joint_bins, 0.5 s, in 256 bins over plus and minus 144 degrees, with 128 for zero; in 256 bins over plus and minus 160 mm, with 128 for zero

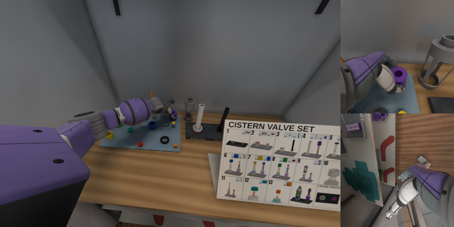R joints -22 30 -9 104 -101 43 -116, 140 -107 677, 11 99 -12, 17 -14 -97, 96, tips 15 -12 123, 21 106 124, 4 106 125, -13 107 122. L joints 71 53 -54 74 36 -42 88, 661 383 863, 39 -35 -85, -67 -74 0, 44, tips 15 -16 124, 23 -74 125, 6 -75 125, -10 -41 61. Torso joints 440. Base. Head 35 37. Camera 154 50 1337, 65 45 -61, 57 -82 0

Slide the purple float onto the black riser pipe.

128 128 128 128 128 128 128 255 128 128 128 128 128 128 128 128 128 128 128 128 131 131 127 132 131 124 128 78 128 127 128 128 128 128 128 127 128 128 127 126 129 128 128 128 128 128
